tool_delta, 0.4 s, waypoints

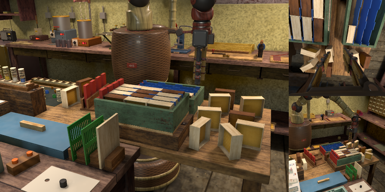R 200 280 955, -1 100 1, 28 -1 96, 46. Base. Camera 1211, -1 35 94, 100 2 0

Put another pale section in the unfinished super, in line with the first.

R456453548500500490500 B500500500
